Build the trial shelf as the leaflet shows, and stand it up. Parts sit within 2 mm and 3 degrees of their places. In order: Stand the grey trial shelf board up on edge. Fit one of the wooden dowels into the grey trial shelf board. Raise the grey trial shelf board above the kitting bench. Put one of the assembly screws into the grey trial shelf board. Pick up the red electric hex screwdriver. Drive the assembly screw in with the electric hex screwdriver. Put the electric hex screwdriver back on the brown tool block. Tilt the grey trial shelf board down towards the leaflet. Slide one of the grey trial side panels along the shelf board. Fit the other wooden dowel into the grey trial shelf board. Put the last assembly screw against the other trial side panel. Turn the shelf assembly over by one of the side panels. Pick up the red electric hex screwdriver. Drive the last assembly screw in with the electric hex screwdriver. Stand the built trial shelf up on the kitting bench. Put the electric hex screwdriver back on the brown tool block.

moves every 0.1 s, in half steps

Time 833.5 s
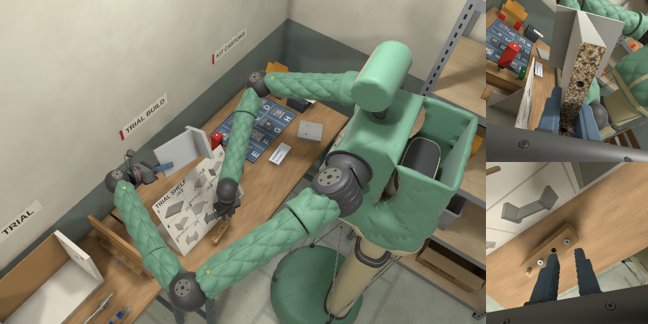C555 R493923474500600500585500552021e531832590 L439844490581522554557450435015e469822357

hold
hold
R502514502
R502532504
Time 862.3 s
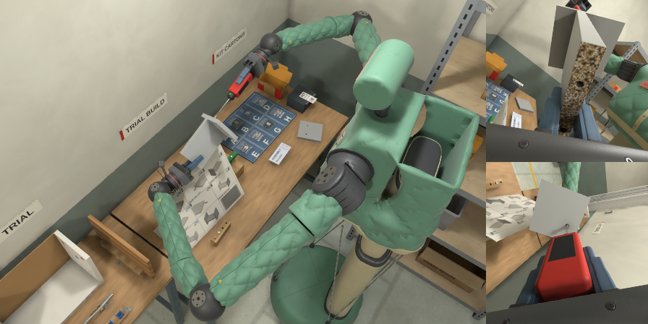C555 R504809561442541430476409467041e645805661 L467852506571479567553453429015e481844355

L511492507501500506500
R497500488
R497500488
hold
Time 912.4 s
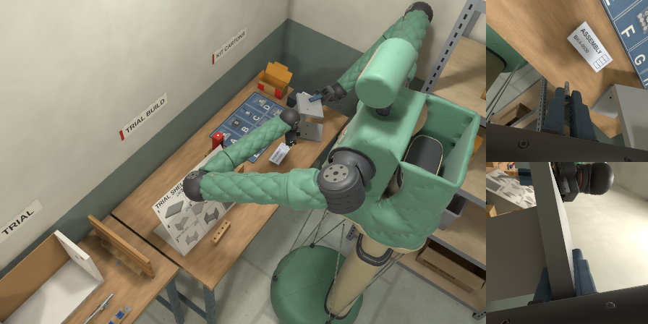C555 R591879609419480445530405492015e702783648 L568897560513598516497484599008e469844464

R538522545488524475500 L565536572506512499500e552530582
R542524546487524473500 L565540570508512499500e553526577
R547524548488524475500 L563546571508512499500e557528571
R544526542490522479500 L560550567506510497500e558530565
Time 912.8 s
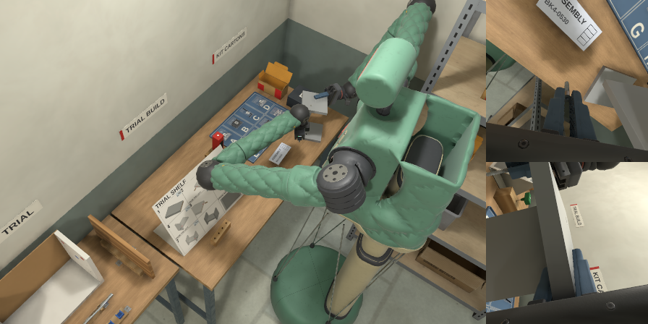C555 R600885620408493462509400497015e701773648 L582906576516597519506480598008e480850480

R537530535492520481500 L558554565506510499500e560530563
R522538518495512488500 L556562561508512499500e561532555
R506542503 L549568554508512499500e558532545
R500526496 L533568535e547530528
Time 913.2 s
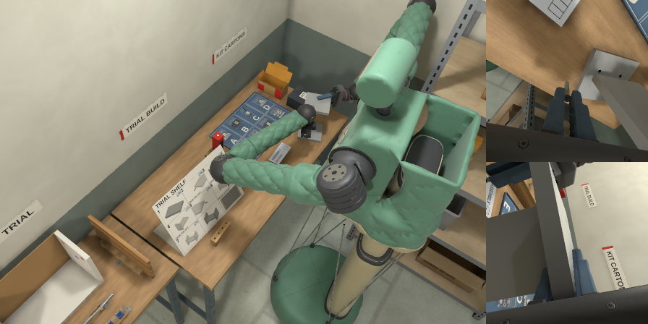C555 R605894625404501471499400500015e702775648 L593920590518596521514476596008e492856491

L520560520e538528517
L507534505502500500500e521516508
L502510498
hold
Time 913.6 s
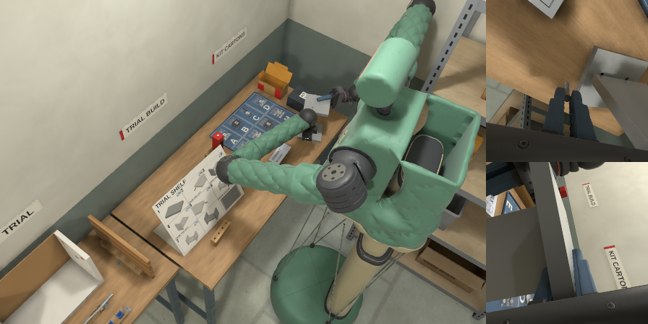C555 R605895625404501471499400500015e702776648 L596929593518596522514475596008e497860492

hold
hold
hold
L500498496
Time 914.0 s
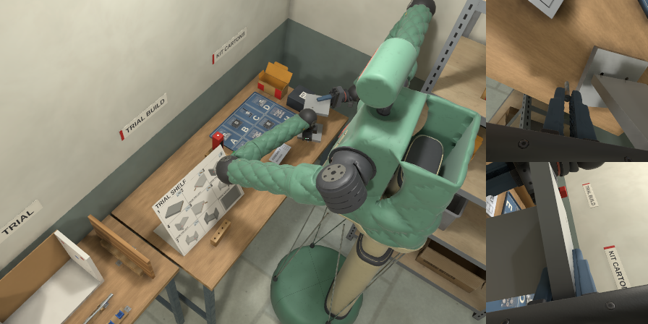C555 R605895625404501471499400500015e702776648 L596929593518596522514475596008e497860492

hold
hold
hold
R502498496
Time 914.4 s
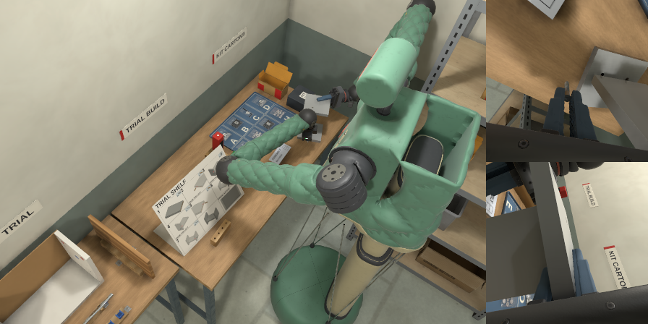C555 R605895625404501471499400500015e702776648 L596929593519596522514475596008e497860492

R500502498
R500504498
R500504498
R502504496
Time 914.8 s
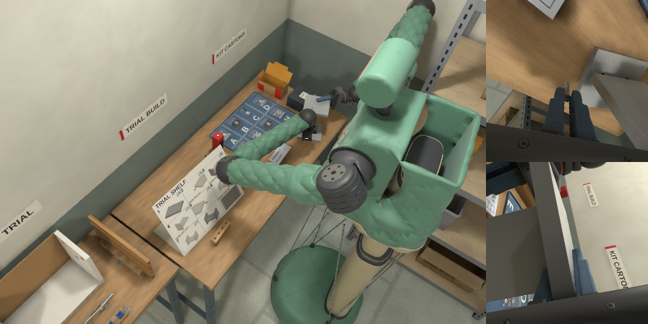C555 R605897625404501471499400500015e702778648 L596929593518596522514475596008e497860492

R502504496
R502506496
R500508498
R500512498
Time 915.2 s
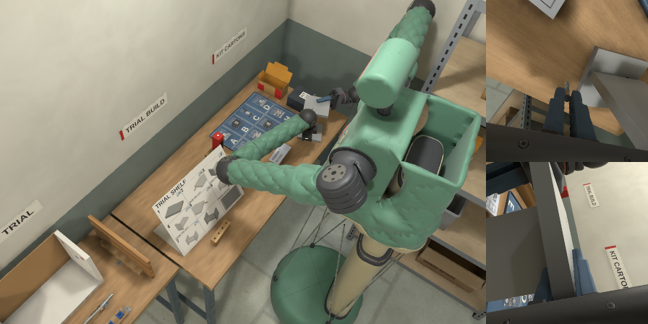C555 R605897625404500471500400500015e702779648 L596929592518596522514475596008e497860492

R500516498
hold
R498502498
hold
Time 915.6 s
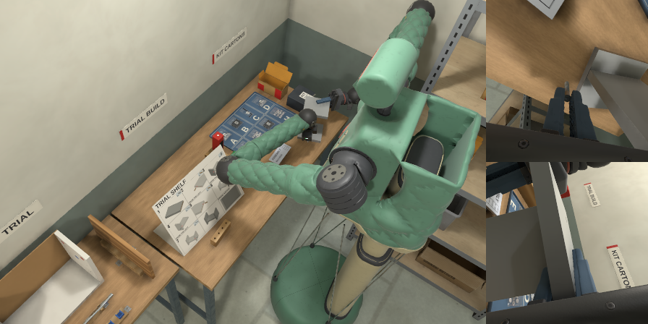C555 R605900625404500471500400500015e703781648 L596929593519596522514475596008e497860492

R500500496
L499490494
R500504496500500498500 L493460489
R500508498499500494500 L486426481502502500500
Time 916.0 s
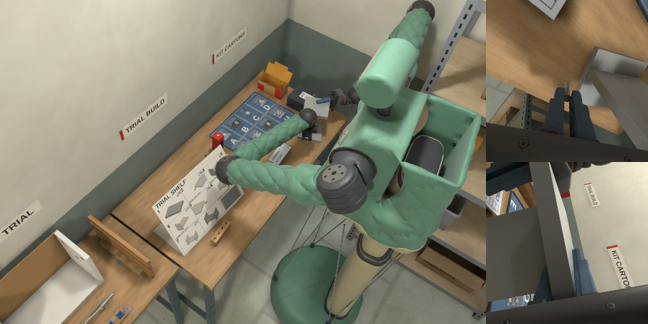C555 R605900625404500471500400500015e703781648 L595926592518596523514475596008e495859492

R500510498499500490500 L480404478510514501500e457452496
R500514496499500488500 L474394478518524502500e445438491
L470392479520530504500e445434487
L468394479521530506500e444432483
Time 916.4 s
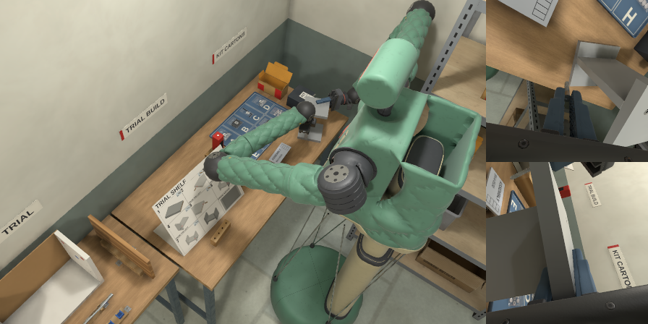C555 R605900625404501471499400500015e703782648 L590904587521593530529465589008e483847488

R502510496501500492500 L468394481523530506500e446430481
R502504496500500496500 L466392481523530506500e448428477
R500500496500500498500 L464394479523528508500e449428473
R500492496500500500500 L464394479523528510500e451426470
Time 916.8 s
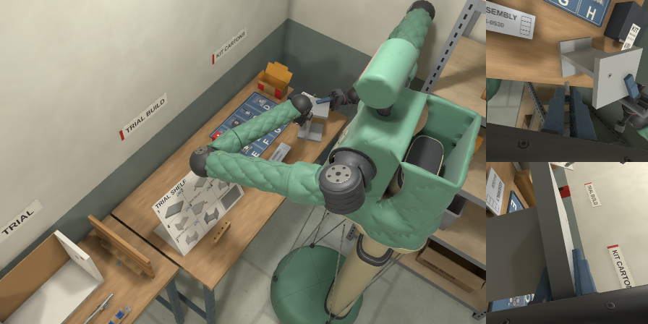C555 R605900625404501471499400500015e703782648 L582882584523588541549453573008e471832482

R500474496500500502500 L462392477525528510500e453422466
R500452496 L462394477523526510500e457424464
R501440494 L460392476525526512500e458422458
R503444494 L460396476525526512500e464426455
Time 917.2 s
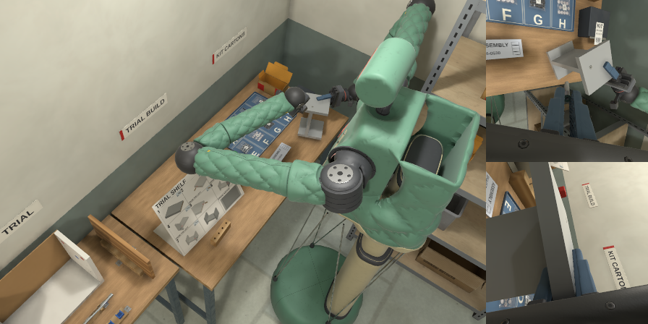C555 R605893625404501471499400500015e701773648 L573859580526582551567446552008e461814472

R502464496 L460398476523526512500e465426451
R498482498498500500500 L458398478523524514500e467422449
R482476504486506497500 L454402480526524516500e470428440
R463460509471510495500 L452400480526524516500e470428430
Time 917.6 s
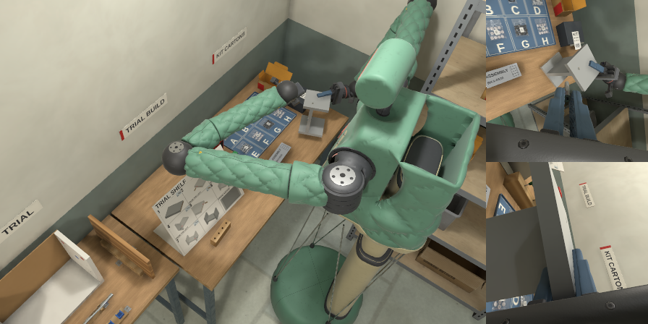C555 R603887625404501472498400504015e700768648 L563837575528574561580447528008e453797459

R447460509465512493500 L450402477526522516500e475430428
R436472508465514495500 L445402475526522516500e479436422
R433480510465514495500e508524501 L443406473524520518500e485438421
R431484510465512495500e504536502 L439406473526520518500e488440417
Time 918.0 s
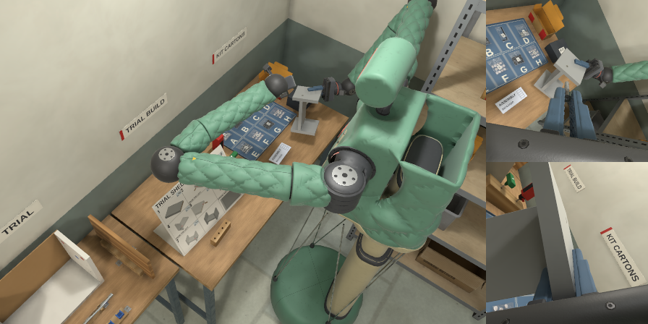C555 R590881628402501482494405530015e700768648 L551816570530566569589455505008e448782441

R433486512466512497500 L437410474526520518500e492450410
R435484510464514497500 L431414472526518520500e495454406
R432486508464514497500 L425424471526518522500
R432484508464512497500 L417432469526518522500
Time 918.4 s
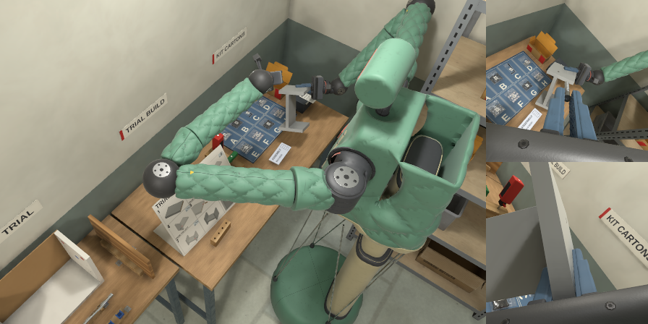C555 R575879631400501491495416554015e701775648 L536798565531556577594470484008e447771419

R432484508464512499500 L407450468526516522500
R434482506464514499500 L403470469526514522500e507516405
R432480506462514501500 L401496471528514522500e510534413
R434476504462512503500 L401520477526514524500
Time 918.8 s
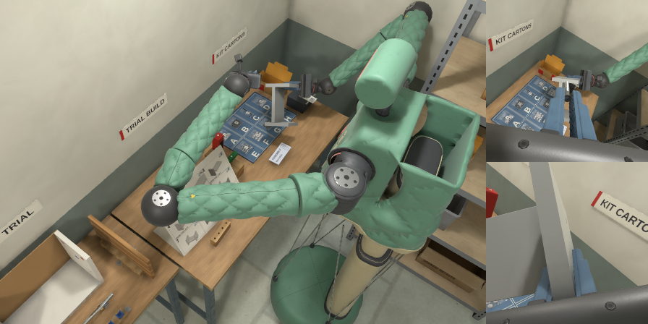C555 R560876633400501501500433575015e702785648 L515791559532545583595490469008e449774397

R434474504462512503500 L408544484526514524500
R436472504464512503500 L419560491526512524500
R438468502464512503500 L428574499528510526500
R442464499462512505500 L436580506526508526500
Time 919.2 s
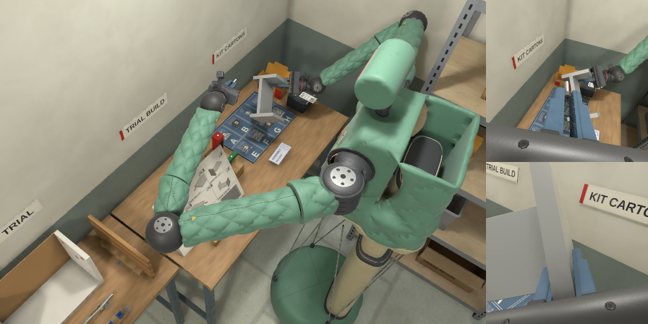C555 R545871635401501510509455589015e700796648 L496803558533534588591514461008e452790385

R441460495463512507500 L445588517527508528500e511608505
R443458493463512507500 L459586530529508528500e512616525
R443452493463512509500 L477578552529506528500
R445450493463512509500 L492564571526504526500
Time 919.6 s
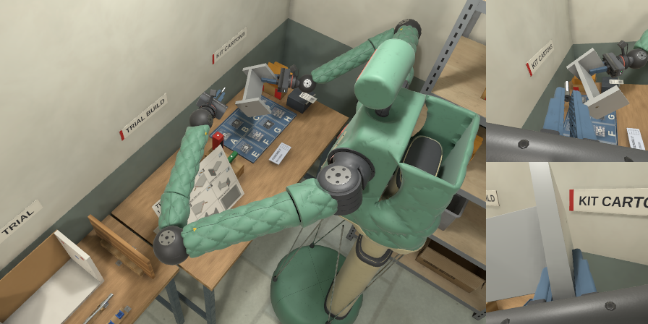C555 R532863634402501520520481596015e697807648 L486822565533522592583539461008e454813389

R449448493465512509500 L509542575518502518500
R453444490465512511500 L518520567509502509500
R455442488465512513500 L517504537
R461446486467510513500 L509498507
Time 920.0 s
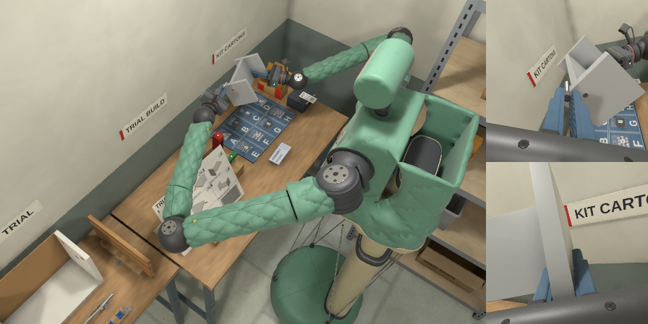C555 R521853634405501530530507595015e692818648 L488829579533517593579549463008e454822402

R475460486479506508500
hold
hold
hold
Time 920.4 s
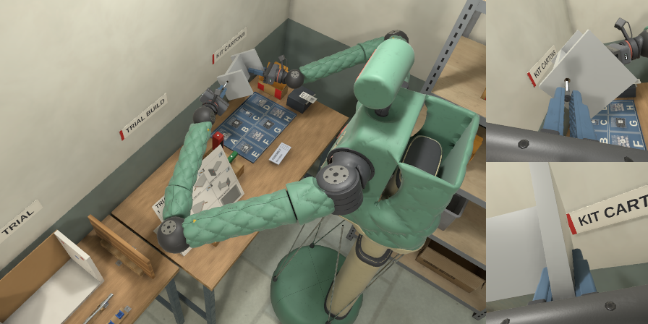C555 R518849632405501532532516593015e689821648 L488829578533517593579549463008e454822402

L504496500
hold
hold
hold
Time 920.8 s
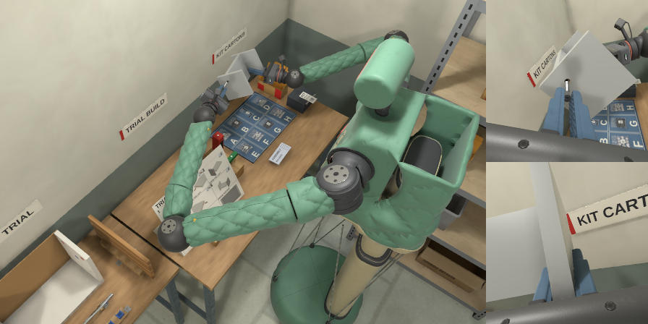C555 R518849633405501532532516593015e689821648 L488829579533518593579549463008e454822402

L504500498
L504504504502498500500
L505506508
L505504506502500500500
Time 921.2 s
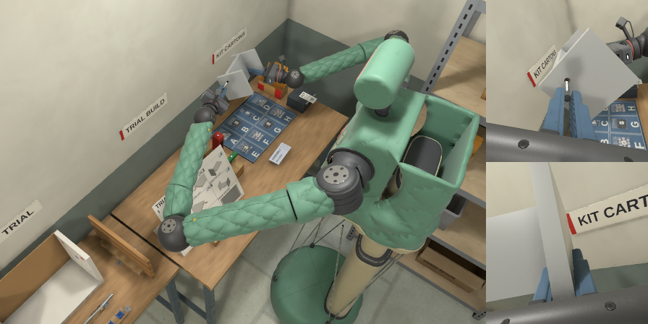C555 R518849633405501532532516593015e689821648 L489830580532517593579549464008e454823403

L504500502
hold
hold
hold
hold
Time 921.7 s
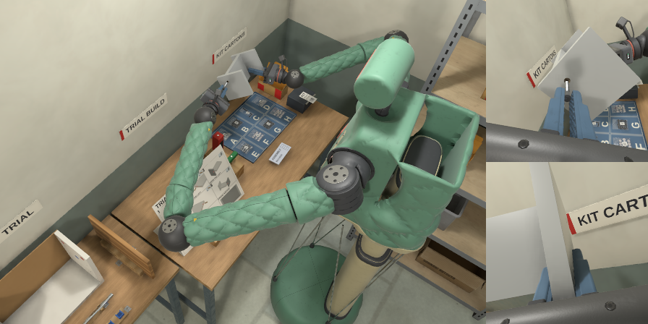C555 R518849633405501532532516593015e689821648 L489831581532516593579549464008e454824404

hold
L504496496
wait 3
L504498498
L504498500
hold
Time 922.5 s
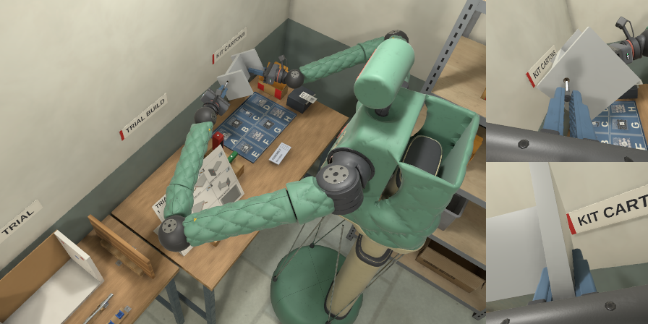C555 R518849633405501532532516593015e689821648 L489831581532516593579549464008e454824404

L504496502
L505498506
L507498507
L509498509
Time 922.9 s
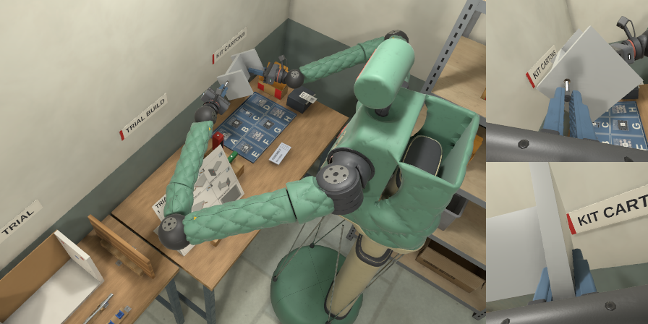C555 R518849633405501532532516593015e689821648 L489831582532516593579549464008e454824405

L509498509
L509498509
L507498507
L507498507
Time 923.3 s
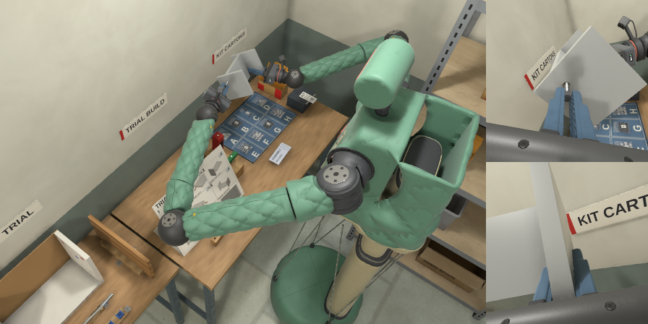C555 R518849633405501532532516593015e689821648 L491832585532516593579549464008e454823408

L507496505
L506496503
L504498504
L504498502e503516516
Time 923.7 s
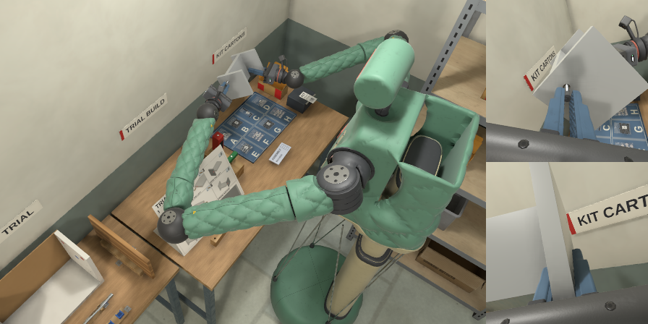C555 R518849633405501533532516593015e689821648 L491832587532516593579549464008e453823410

Le503514514
hold
hold
R499492494498496504500
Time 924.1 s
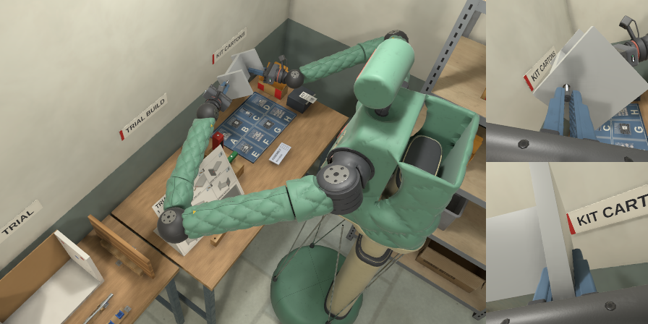C555 R518849633405501533532516593015e689821648 L491832587532516593579549464008e453822410

R499492492500496504500 L506496499502500502500
R499494492500496504500 L504496500505502516500
L504496500511504529500
L504496500513506535500
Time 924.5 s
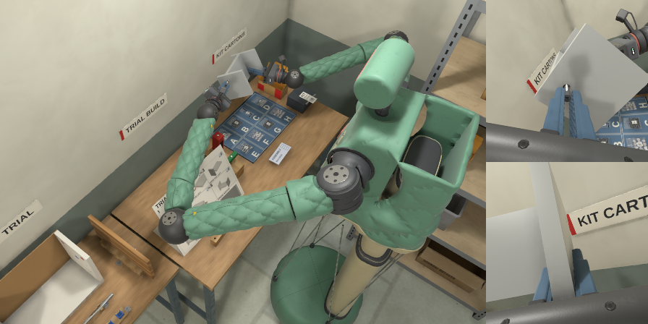C555 R518849633405501532532516593015e689822648 L491832587532516593571562465008e454824410

L504498500513506537500
L504496500513506537500e507524513
L504496500513506537500
L504496500514506539500
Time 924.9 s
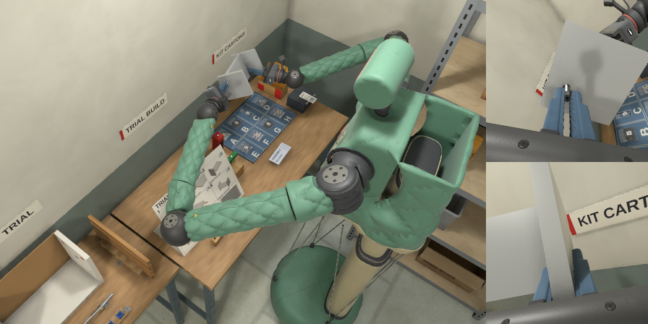C555 R518849633405501532532516593015e689822648 L491832587532516593550581469008e455827410

L504496500514506539500
L504496502513506537500
L504498502511506535500
L506498499508504523500
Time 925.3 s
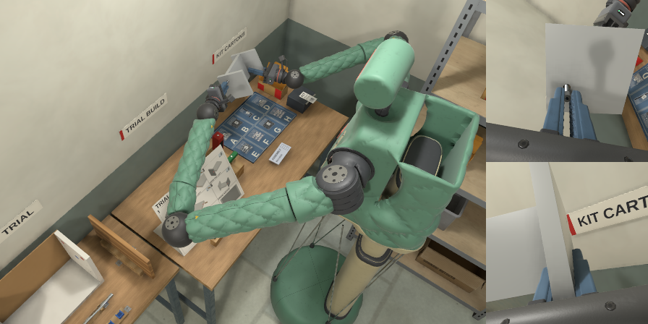C555 R518849633405500532532516593015e689822648 L491832587532516593526593475008e456830410

hold
L504496500
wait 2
R501494494498498502500 L504496498
R501494494496500502500 L504496496500500502515
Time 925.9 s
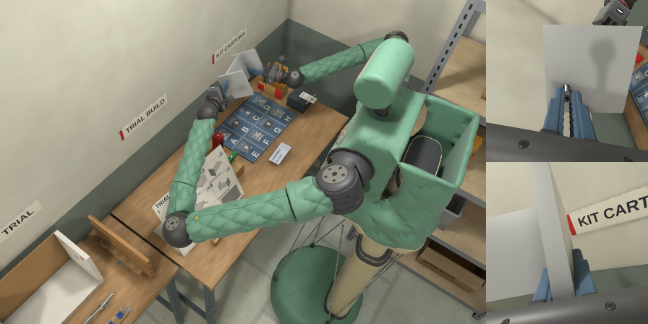C555 R518849633405500532532516593015e689822648 L491832587533516593525594476008e456831410

R502494496
hold
hold
L499496492
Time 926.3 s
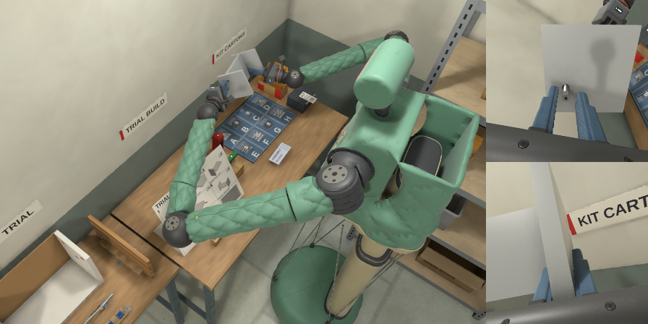C555 R518849633405501532532516593015e689821648 L491832587533516593524594475023e456831410

L493492468e504506482
L485488449e506506461
L490488459
L498492476498500502500
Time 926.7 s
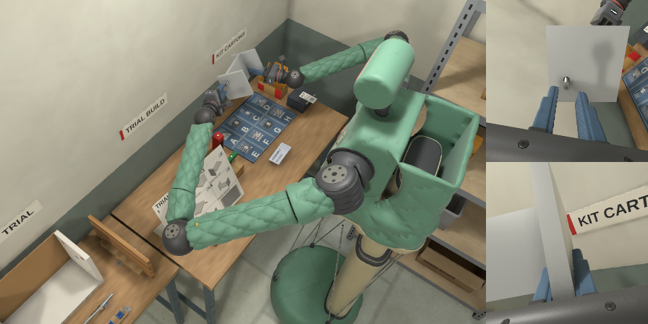C555 R518849632405501532532516593015e689821648 L489830579532516593524594475023e457830403

L491494469489500509500
L479492450480502518506
L472486436474504524500
L470486430472506525512
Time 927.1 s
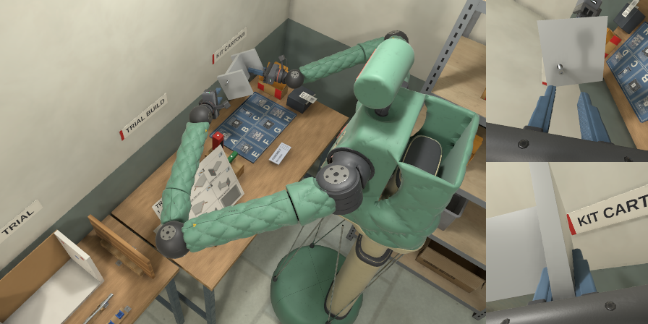C555 R518849633405501532532516593015e689821648 L484829569530535589510591461035e454818395

L470488432472508525500
L468490433472508525507e492436475
L466500435472508523500
L468512439472508523507
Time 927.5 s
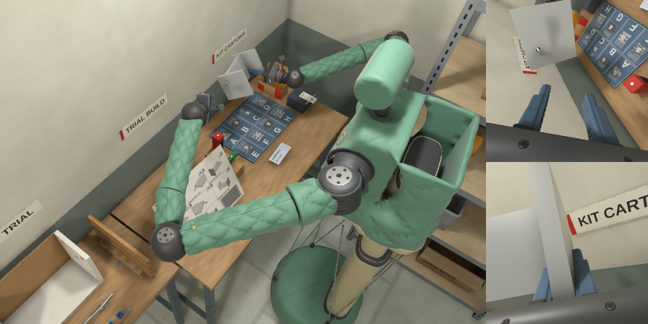C555 R518849633405501532532516593015e689821648 L476829555527557577492582443049e453804387

L478536458472508523500
L486558475472510523506
L500568498472512521500
L507568511470512521507e481484576
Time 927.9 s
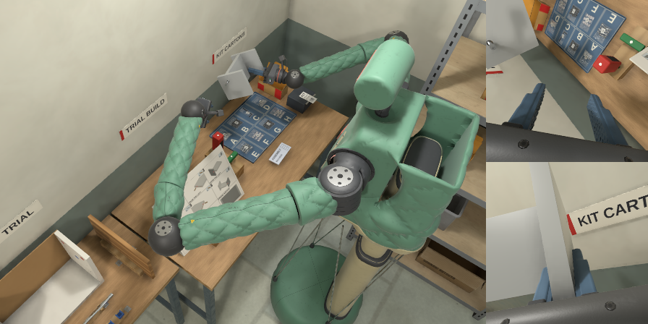C555 R518849633405501532532516593015e689822648 L474841552522576561474565429062e451800390

R502494496498500502500 L512566521470512521500
R502494496 L514562521472512519507
L518562520472512519500
L516560521472512519500
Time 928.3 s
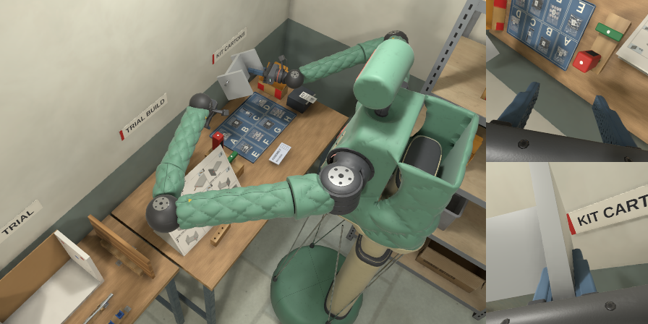C555 R518849633405501532532516593015e689822648 L477856557515590542460544420069e448797407

L516560523469514517500
L514560523469514517500
L516560523469514515500e502494612
L516556521469514515503e506492608
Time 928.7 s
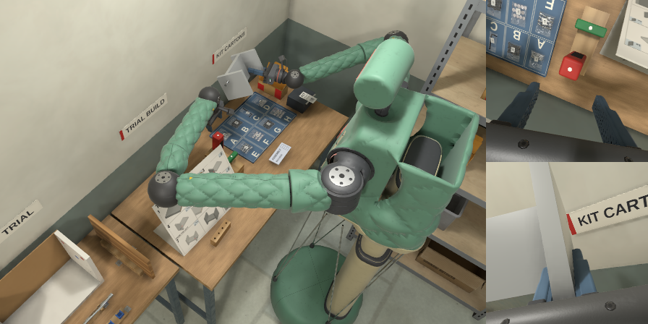C555 R518849633405501532532516593015e689822648 L480870563507598518447519417069e447795428

L514558517469514515500e510496606
L511562513471514513500
L507562507481510508500
L502556500
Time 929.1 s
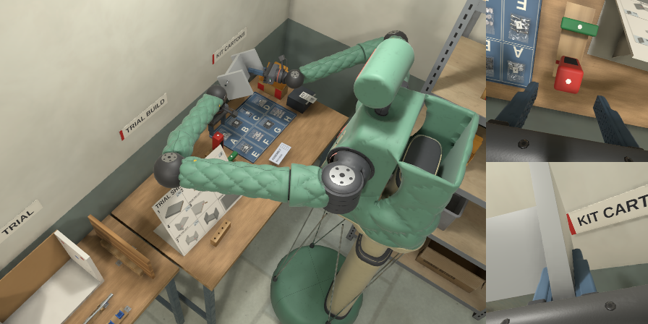C555 R518849633405501532532516593015e689822648 L482884566500600500439501420072e450796446

L499534494498500500500
hold
hold
hold
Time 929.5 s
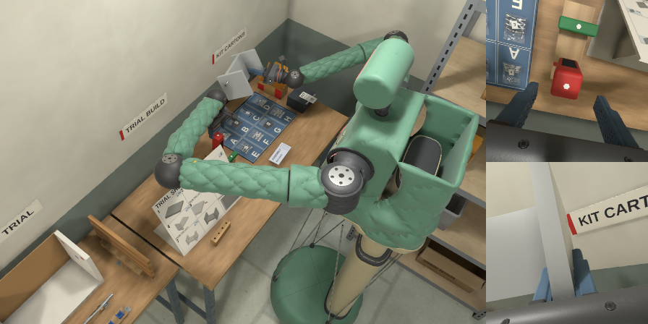C555 R518849632405501532532516593015e689822648 L481887566501600500439500420072e450798447

hold
hold
hold
L500498498
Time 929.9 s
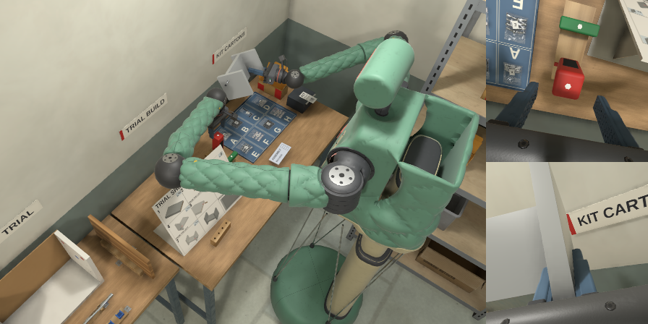C555 R518849633405501532532516593015e689822648 L481887566501600500439500420072e450798447

hold
hold
hold
hold
L504514496502500502500
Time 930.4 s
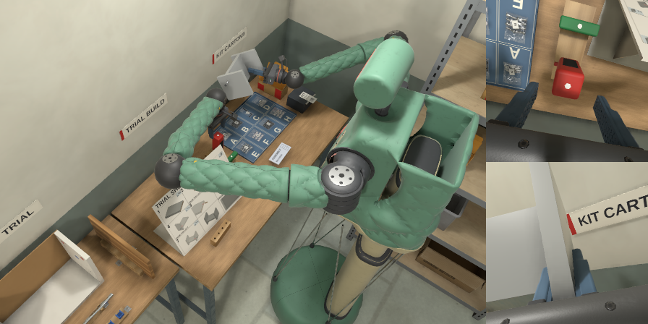C555 R518849633405501532532516593015e689822648 L481887566500600500440500420072e450798447

L507536493502498504500
L505558493
L502570496500500502500
L500576496
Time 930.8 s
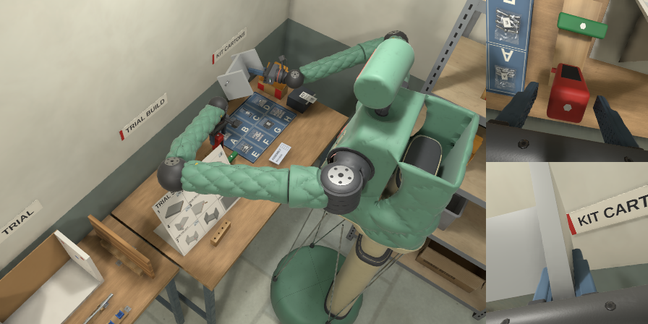C555 R518849633405501532532516593015e689822648 L482901566499600501440500420072e451804448

L500572496
L500544498
hold
hold
